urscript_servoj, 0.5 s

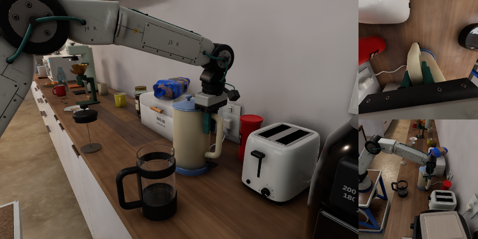R joints 7 30 77 4 74 -110, 902 -92 163, -1 7 -100, -98 -22 0, 20. Camera 439 -586 436, 54 77 -34, 81 -58 -2
servoj([0.1158, 0.5239, 1.3421, 0.0705, 1.2982, -1.9264])
rq_move(209)

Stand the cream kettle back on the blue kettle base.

servoj([0.1159, 0.5090, 1.2890, 0.0695, 1.3655, -1.9215])
rq_move(255)
